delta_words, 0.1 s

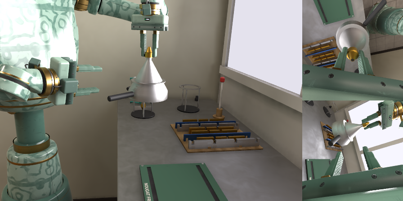R -148 149 699, 70 8 71, 17 -98 -5, 50. L -4 90 874, 1 100 -1, -94 1 35, 27. Base. Camera 473, 1 28 96, 100 -3 0

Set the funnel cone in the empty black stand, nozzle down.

R right 5 down 8 away 16 tipaway 16 tipleft 7 L up 1 tipaway 0 close 27 B500500500
